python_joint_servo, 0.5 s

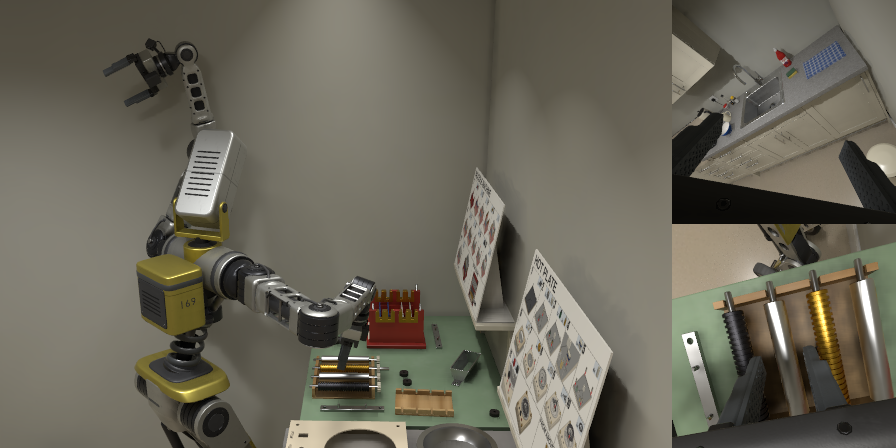R joints 84 104 -90 133 -79 88 -105, 221 -353 935, -17 19 -97, 72 69 1, 37. L joints 151 -9 12 41 14 105 120, -21 277 1624, -78 47 -42, 59 31 -75, 110. Torso joints 406. Base. Camera -906 -1544 1806, 65 70 -29, 73 -68 -1
right.servo_j([1.471, 1.814, -1.579, 2.328, -1.374, 1.540, -1.840])
right.gripper.move(0.037)
left.servo_j([2.629, -0.155, 0.203, 0.722, 0.252, 1.828, 2.089])
left.gripper.move(0.110)
torso.move(0.406)
base.move(0.000, 0.000, 0.000)

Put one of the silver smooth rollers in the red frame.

right.servo_j([1.384, 1.799, -1.673, 2.338, -1.483, 1.394, -1.836])
